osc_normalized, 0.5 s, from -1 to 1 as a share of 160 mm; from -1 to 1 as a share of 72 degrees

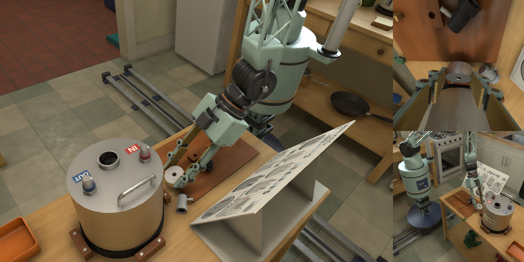R 742 204 62, 55 -17 -82, 21 98 -6, 54. Camera 1094 581 720, -54 -49 -69, -73 68 9

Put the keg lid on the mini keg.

[-0.080, -0.052, 0.709, -0.007, -0.055, -0.039, 0.49]
